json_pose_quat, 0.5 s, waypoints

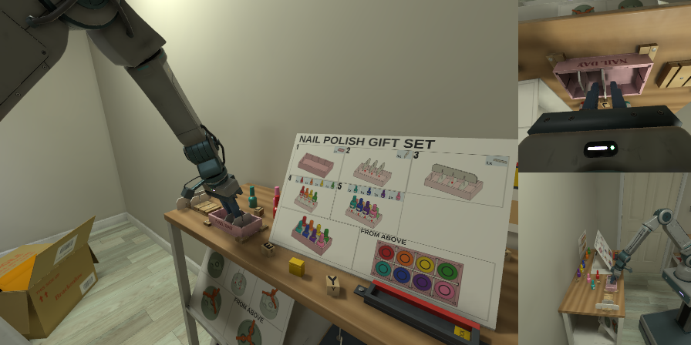R 626 -74 43, 35 -11 -93, 29 96 0, 21. Base. Camera 99 -441 341, 85 45 -27, 45 -89 -6
{"arm": {"position": [0.626, -0.074, 0.043], "rotation": [0.184, 0.144, 0.972, -0.030], "gripper": 0.021}, "base": [0.000, 0.000, 0.000]}

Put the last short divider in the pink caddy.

{"arm": {"position": [0.643, -0.028, 0.089], "rotation": [0.184, 0.145, 0.972, -0.025]}}
